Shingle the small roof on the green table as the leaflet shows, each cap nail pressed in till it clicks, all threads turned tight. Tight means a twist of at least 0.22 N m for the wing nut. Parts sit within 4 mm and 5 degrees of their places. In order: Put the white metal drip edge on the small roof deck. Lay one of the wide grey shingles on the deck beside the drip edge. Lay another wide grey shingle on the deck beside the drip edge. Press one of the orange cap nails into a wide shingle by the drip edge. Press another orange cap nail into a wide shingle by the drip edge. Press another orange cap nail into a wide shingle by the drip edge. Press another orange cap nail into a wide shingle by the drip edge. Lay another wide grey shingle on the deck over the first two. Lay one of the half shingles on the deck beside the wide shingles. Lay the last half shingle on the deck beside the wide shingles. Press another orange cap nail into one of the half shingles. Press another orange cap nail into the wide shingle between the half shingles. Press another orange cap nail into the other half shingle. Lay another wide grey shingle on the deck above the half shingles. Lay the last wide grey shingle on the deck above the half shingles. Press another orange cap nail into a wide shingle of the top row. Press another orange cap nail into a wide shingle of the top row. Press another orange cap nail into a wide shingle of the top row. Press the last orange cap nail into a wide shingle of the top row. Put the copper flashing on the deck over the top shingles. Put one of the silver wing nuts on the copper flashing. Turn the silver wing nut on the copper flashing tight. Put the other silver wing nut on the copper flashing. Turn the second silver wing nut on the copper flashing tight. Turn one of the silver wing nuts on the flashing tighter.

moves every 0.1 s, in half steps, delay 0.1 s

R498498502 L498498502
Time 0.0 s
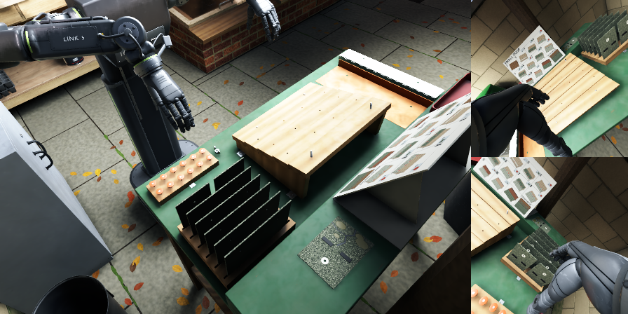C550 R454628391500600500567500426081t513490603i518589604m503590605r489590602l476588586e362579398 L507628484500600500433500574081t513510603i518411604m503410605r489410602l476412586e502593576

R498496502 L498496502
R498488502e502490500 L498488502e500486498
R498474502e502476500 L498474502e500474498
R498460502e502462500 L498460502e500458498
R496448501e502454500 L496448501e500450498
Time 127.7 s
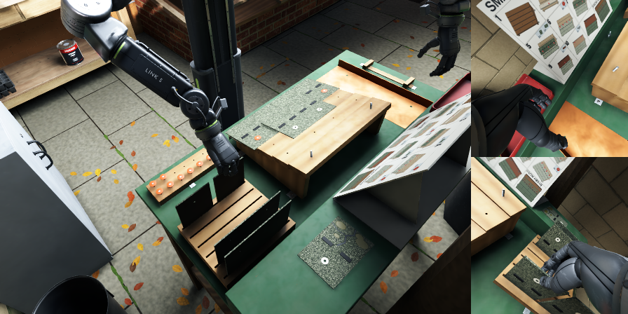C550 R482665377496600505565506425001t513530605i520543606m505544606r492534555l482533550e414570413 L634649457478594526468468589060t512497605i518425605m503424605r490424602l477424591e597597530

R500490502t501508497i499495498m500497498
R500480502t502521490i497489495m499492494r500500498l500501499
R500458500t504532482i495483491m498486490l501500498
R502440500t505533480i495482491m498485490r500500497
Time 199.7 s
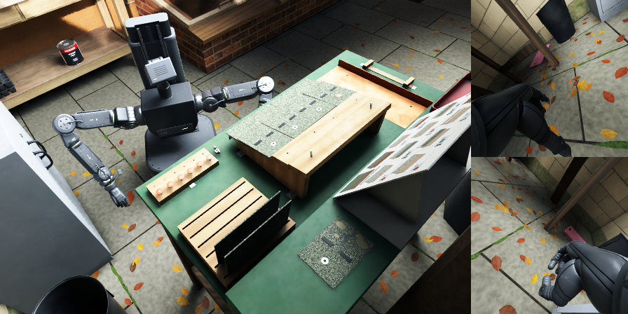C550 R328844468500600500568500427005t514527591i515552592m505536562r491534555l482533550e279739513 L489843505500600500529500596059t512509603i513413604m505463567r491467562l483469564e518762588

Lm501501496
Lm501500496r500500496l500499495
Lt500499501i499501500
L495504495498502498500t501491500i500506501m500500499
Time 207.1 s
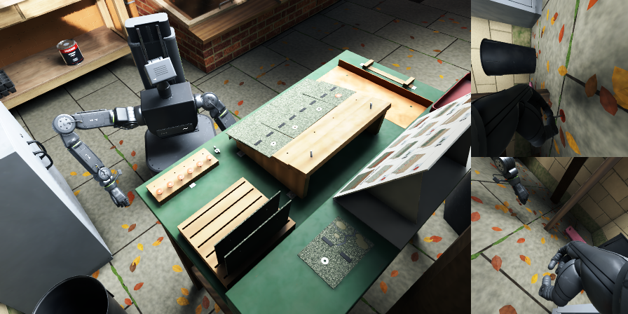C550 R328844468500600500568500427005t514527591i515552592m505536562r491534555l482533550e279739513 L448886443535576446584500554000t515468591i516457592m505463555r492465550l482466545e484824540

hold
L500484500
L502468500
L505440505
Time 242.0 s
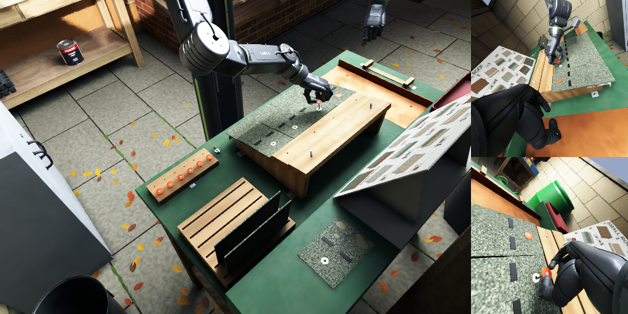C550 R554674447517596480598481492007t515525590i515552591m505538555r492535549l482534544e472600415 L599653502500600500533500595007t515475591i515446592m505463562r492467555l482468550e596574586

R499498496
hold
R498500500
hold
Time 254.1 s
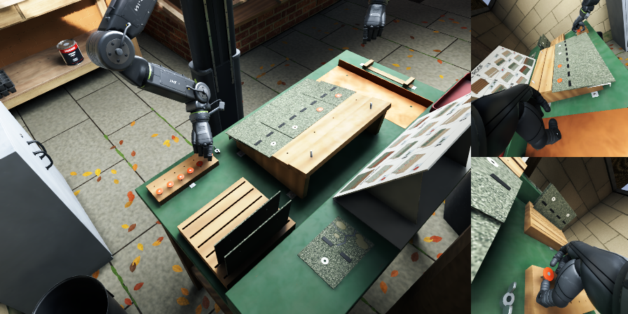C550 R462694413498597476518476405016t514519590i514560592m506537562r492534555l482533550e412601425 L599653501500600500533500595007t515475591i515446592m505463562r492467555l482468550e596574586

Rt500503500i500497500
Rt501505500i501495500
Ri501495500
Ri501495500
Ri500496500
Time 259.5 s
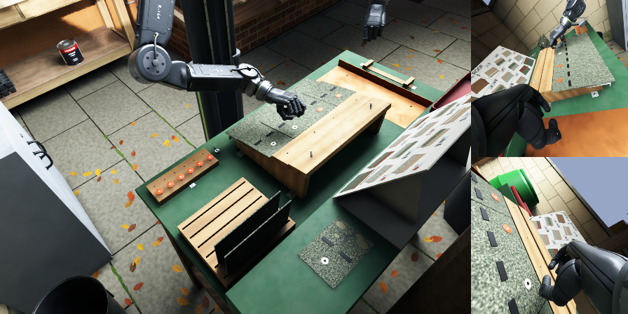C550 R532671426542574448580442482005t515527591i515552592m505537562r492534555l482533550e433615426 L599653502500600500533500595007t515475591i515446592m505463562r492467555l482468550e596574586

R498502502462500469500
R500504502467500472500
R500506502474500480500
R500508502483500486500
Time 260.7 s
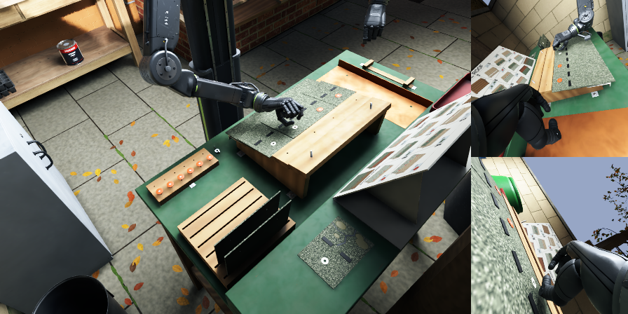C550 R533674426553554435568427496005t515527591i515552592m505537562r492534555l482533550e437622432 L599653502500600500533500595007t515475591i515446592m505463562r492467555l482468550e596574586

R498502500
Re505498495
hold
hold
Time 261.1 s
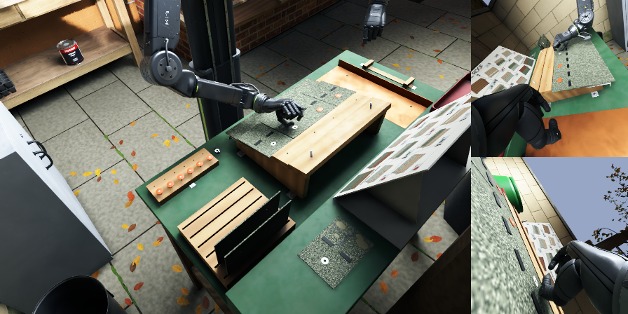C550 R533674426553554434568427496005t515527591i515552592m505537562r492534555l482533550e438622432 L599653502500600500533500595007t515475591i515446592m505463562r492467555l482468550e596574586

hold
R496494501504504501500t500497500i500503500
R495486503508508502500t499493500i499507500
R495474503518516502500
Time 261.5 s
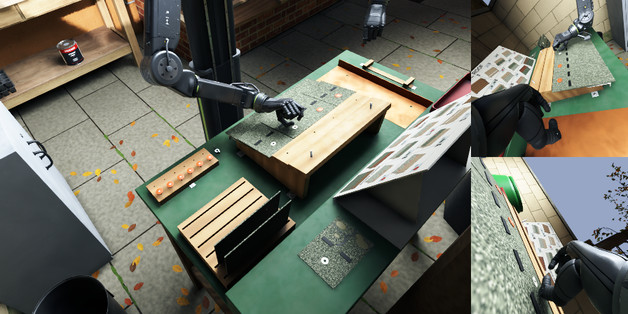C550 R533673426551556435569428492011t514523591i515556592m505537562r492534555l482533550e437621432 L599653502500600500533500595007t515475591i515446592m505463562r492467555l482468550e596574586

R495466505524522503500
R487464503530526505500
R475468501534530505500
R454482494536532506500e460500516
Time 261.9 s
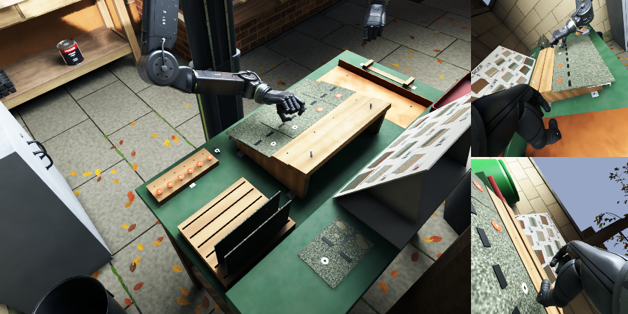C550 R531669427541567438568432472015t514520591i514559592m505537562r492534555l482533550e434621432 L600653502500600500533500595007t515475591i515446592m505463562r492467555l482468550e596574586

R437496488536532506500e445502525
R423508485534532505500e438500529
R416512481534532505500e436494529
R412516480534532505500e437490527
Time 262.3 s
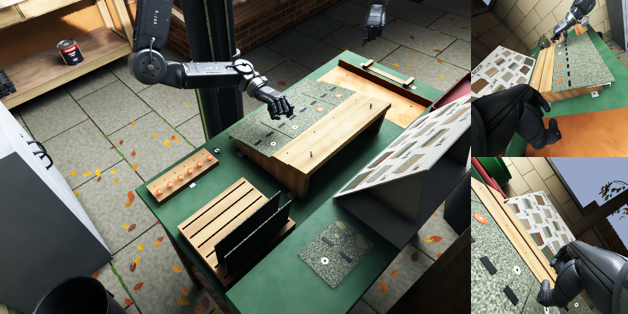C550 R517670424526582448562445444015t514520591i514559592m505537562r492534555l482533550e425621436 L599653502500600500533500595007t515475591i515446592m505463562r492467555l482468550e596574586

R413516478534532505500
R413518478533532507500
R413516478533532507500e448476511
R413518478536532506500e449472509
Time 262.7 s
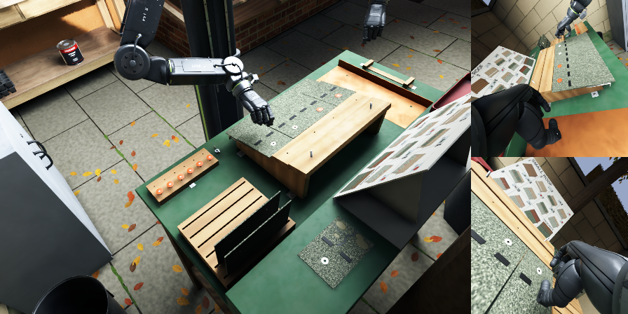C550 R504673421515591460553459426015t514520591i514559592m505537562r492534555l482533550e415617439 L599653502500600500533500595007t515475591i515446592m505463562r492467555l482468550e596574586

R413516478536532506500e452466502
R413516478534532505500e459458491
R413516478533532507500
R413518478533532507500
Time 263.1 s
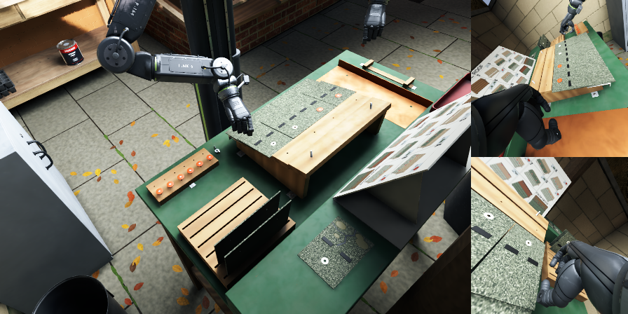C550 R487676417506598480536480409015t514520591i514559592m505537562r492534555l482533550e407611438 L599653502500600500533500595007t515475591i515446592m505463562r492467555l482468550e596574586

R411518478533532507500
R407524477531528507500
R405530477525524506500
R406542479518516504500
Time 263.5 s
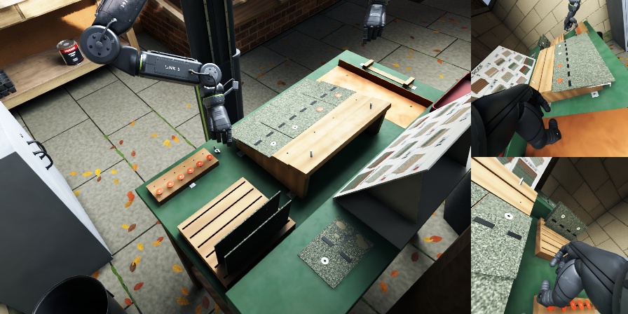C550 R472681414500600497522497402015t514520591i514559592m505537562r492534555l482533550e401601435 L599653501500600500533500595007t515475591i515446592m505463562r492467555l482468550e596574586

R416548483
R437546488504504501500
R461536493
R482522498
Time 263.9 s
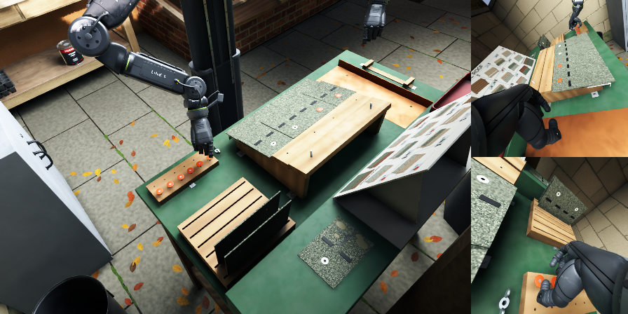C550 R462688412500600500519500402015t514520591i514559592m505537562r492534555l482533550e398598436 L599653501500600500533500595007t515475591i515446592m505463562r492467555l482468550e596574586

hold
hold
hold
R500504502
R500512502
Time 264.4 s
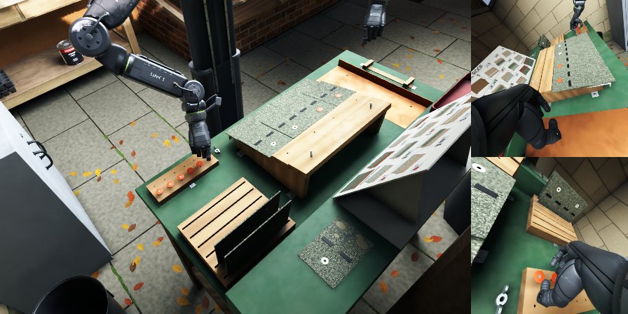C550 R461689412500600500519500402015t514520591i514559592m505537562r492534555l482533550e398598436 L599653501500600500533500595007t515475591i515446592m505463562r492467555l482468550e596574586

R502524502
R501530504
R501526504
R499518504
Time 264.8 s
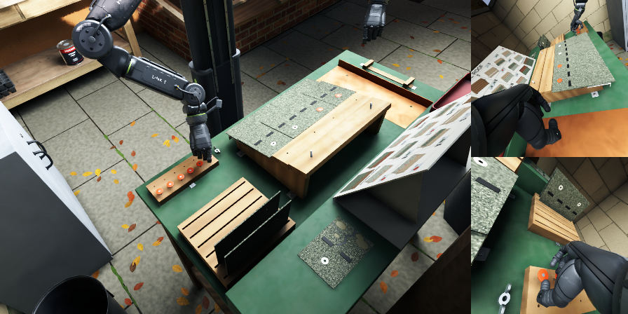C550 R462694412500600500519500402015t514520591i514559592m505537562r492534555l482533550e399602438 L599653501500600500533500595007t515475591i515446592m505463562r492467555l482468550e596574586

hold
hold
hold
Rt501503500i500497500
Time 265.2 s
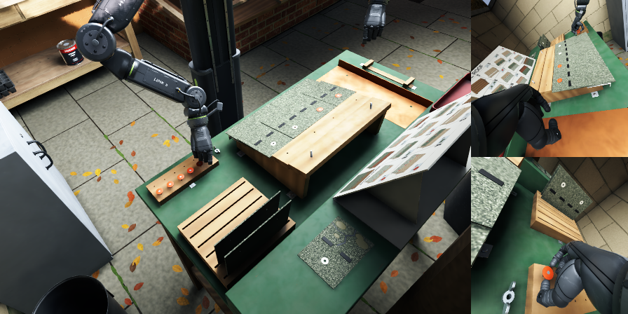C550 R462695412500600500519500402015t514520591i514559592m505537562r492534555l482533550e399603438 L599653501500600500533500595007t515475591i515446592m505463562r492467555l482468550e596574586

Rt501505500i501495500
hold
Ri500495500
Rt500499500i500499500
Rt500500499i500497499r500500499l500500499
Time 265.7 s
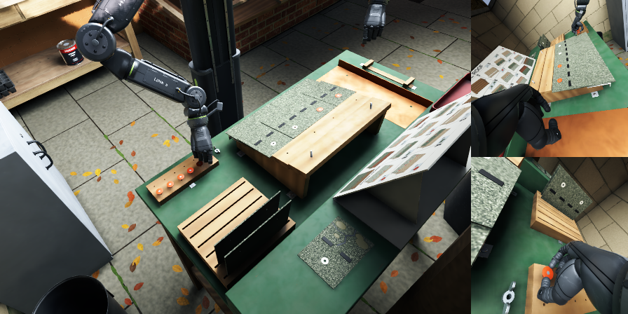C550 R462695412500600500519500402009t514524591i514554592m505537562r492534555l482533550e399603438 L599653501500600500533500595007t515475591i515446592m505463562r492467555l482468550e596574586

Rt500502498i501497498m500500497r500500497l501500498
Rt500504498i501495498
Rl501500498
Rm500500497r500500498l500500498
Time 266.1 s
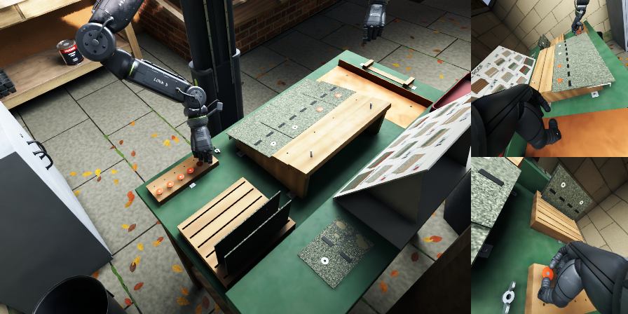C550 R462695412500600500519500402009t514524590i515553591m505537559r492534553l483533549e399603438 L599653501500600500533500595007t515475591i515446592m505463562r492467555l482468550e596574586

Rr500500498l500500498
Rm500500497r499500498l500500498
Rm500500498r499500498
hold
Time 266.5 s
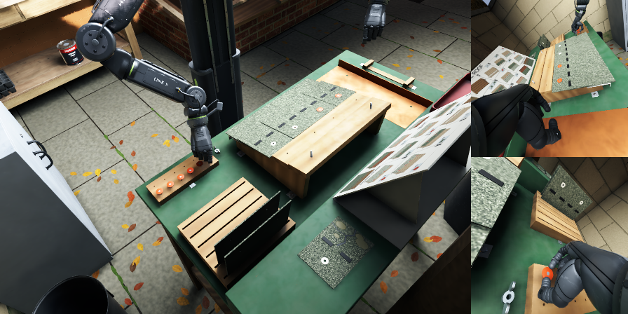C550 R462695412500600500519500402009t514524590i515553591m505537556r491534550l482533546e399602438 L599653501500600500533500595007t515475591i515446592m505463562r492467555l482468550e596574586

R498496500
R498490500r500501499l500501499e499488487
R498478500e497482485
R500462500
R502446502502500500500
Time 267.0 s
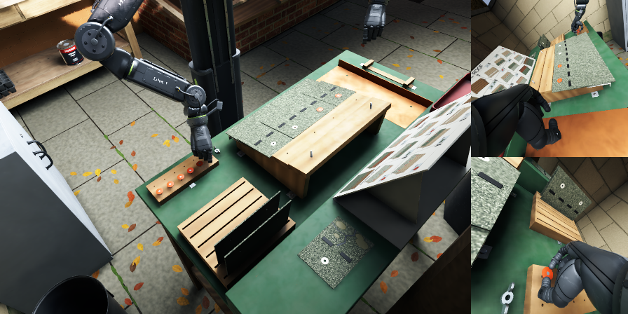C550 R462693412500600500519500402008t514524590i515553591m505537555r492534549l482534545e399600436 L599653501500600500533500595007t515475591i515446592m505463562r492467555l482468550e596574586

R521434507500496500500
R548428513500490500500
R574434519496480499500
R587448522494470499500
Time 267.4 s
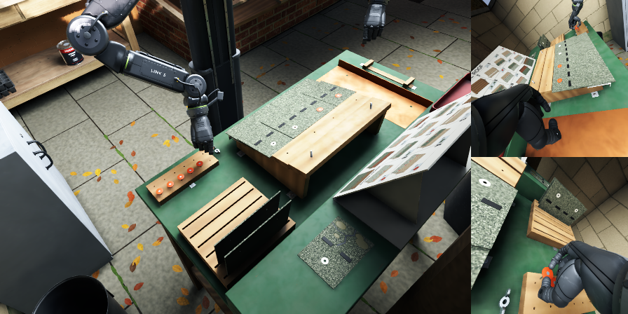C550 R467682413500600500522500402008t514524590i515553591m505537555r492535549l482534545e399597434 L599653501500600500533500595007t515475591i515446592m505463562r492467555l482468550e596574586

R591462523493462496500
R593470525493456496500
R591476524493454496500
R593478525491452496500
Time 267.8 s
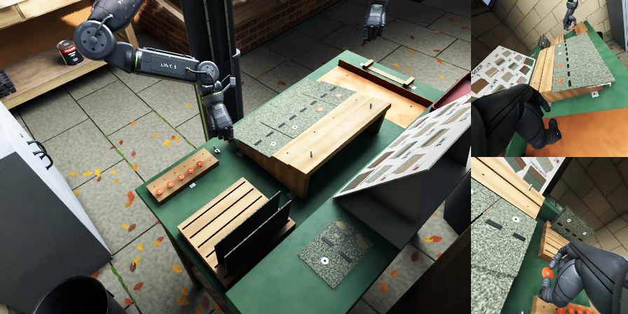C550 R484675417501600495546495411008t514524590i515553591m505537555r492535549l482534545e403602433 L599653501500600500533500595007t515475591i515446592m505463562r492467555l482468550e596574586

R591476524491452496500
R591476524490452498500e542526485
R591476524490452498500e547524482
R593476525491452496500e550522478
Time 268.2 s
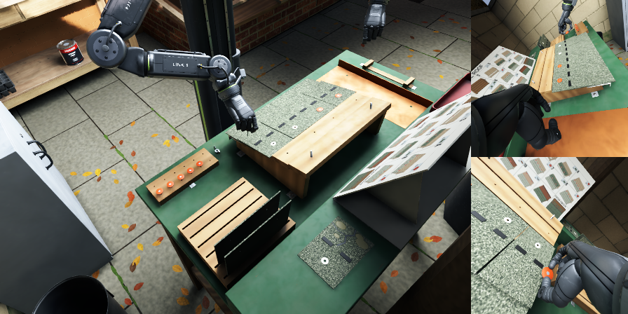C550 R500671421504599490569490428008t514524590i515553591m505537555r492535549l482534545e410607431 L599653502500600500533500595007t515475591i515446592m505463562r492467555l482468550e596574586

R591478524493452496500
R591476524493452496500
R589480522493454496500
R589486522493456496500
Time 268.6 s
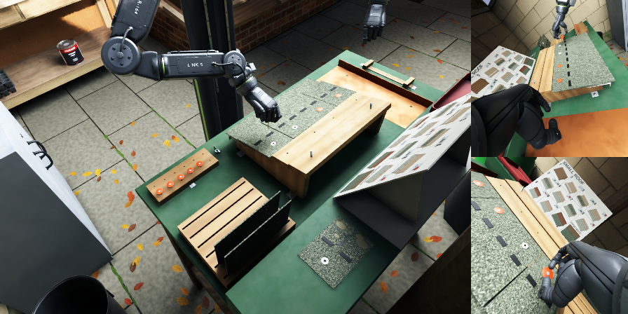C550 R514668425508599488584486448008t514524590i515553591m505537555r492535549l482534545e419611428 L599653502500600500533500595007t515475591i515446592m505463562r492467555l482468550e596574586

R580500518494466499500
R569514513496476499500
R549522509
R528520504498494498500
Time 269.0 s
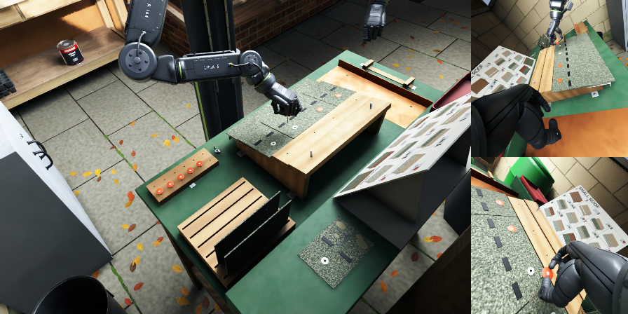C550 R528668428511598486592484465008t514524590i515553591m505537555r492535549l482534545e429615427 L600653502500600500533500595007t515475591i515446592m505463562r492467555l482468550e596574586

R512514501
R502508500
Rt501503499i500497499r500501500
hold
